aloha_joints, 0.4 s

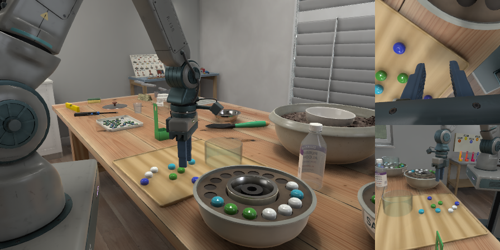R joints -36 27 -3 126 3 27 61, 391 223 111, 0 0 -100, -49 -87 0, 34. Torso joints 436. Camera 235 -447 398, 23 94 -27, 97 -25 -2
[-0.637, 0.471, -0.052, 2.195, 0.051, 0.480, 1.059, 0.31, 0.436]

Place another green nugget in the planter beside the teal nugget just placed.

[-0.759, 0.613, 0.014, 2.050, -0.015, 0.473, 1.018, 0.31, 0.436]
